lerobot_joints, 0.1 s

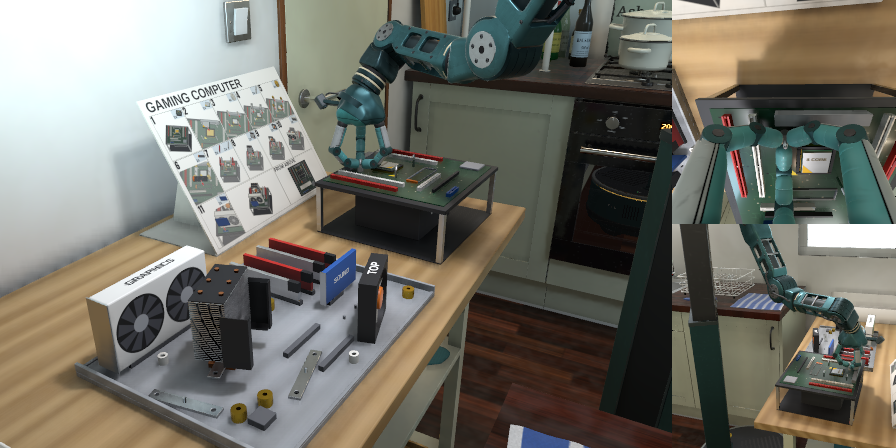R joints 58 26 67 40 -89 96, 379 -346 115, 0 0 -100, -89 -46 0, 7, tips 0 -11 136, 11 6 136, -11 6 136. Torso joints 824. Base. Camera 431 759 488, 0 -91 -41, -100 0 0
{"j1.pos": 57.9, "j2.pos": 26.3, "j3.pos": 66.7, "j4.pos": 39.8, "j5.pos": -89.1, "j6.pos": 95.6, "grip.pos": 5, "thumb_x.pos": 0.0, "thumb_y.pos": -10.9, "thumb_z.pos": 136.1, "index_x.pos": 10.9, "index_y.pos": 6.3, "index_z.pos": 136.2, "middle_x.pos": -10.5, "middle_y.pos": 6.1, "middle_z.pos": 136.3, "t1.pos": 824.0, "forward.pos": 0.0, "left.pos": 0.0, "turn_left.pos": 0.0}

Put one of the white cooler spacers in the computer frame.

{"j1.pos": 57.9, "j2.pos": 26.2, "j3.pos": 66.4, "j4.pos": 39.8, "j5.pos": -88.8, "j6.pos": 95.4, "grip.pos": 0, "thumb_x.pos": 0.0, "thumb_y.pos": -5.9, "thumb_z.pos": 132.9, "index_x.pos": 2.9, "index_y.pos": 1.3, "index_z.pos": 130.3, "middle_x.pos": -2.6, "middle_y.pos": 1.6, "middle_z.pos": 130.4, "t1.pos": 823.9, "forward.pos": 0.1, "left.pos": 0.0, "turn_left.pos": 0.0}
